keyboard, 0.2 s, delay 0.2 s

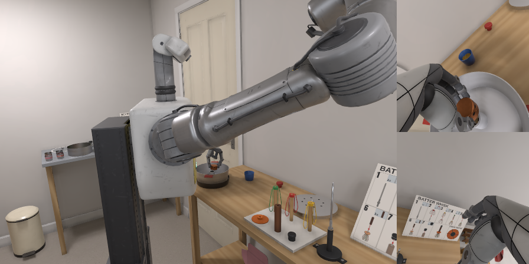R 423 72 718, 0 100 0, 100 0 8, 104, tips 9 -10 133, 25 112 135, 7 113 135, -11 113 131. L 63 538 1489, -12 99 -5, -94 -13 -32, 32, tips 14 -25 134, 26 -73 136, 6 -73 135, -11 -47 60. Base. Camera 643, -1 22 98, 100 5 0

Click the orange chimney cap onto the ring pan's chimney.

L> a1 x15
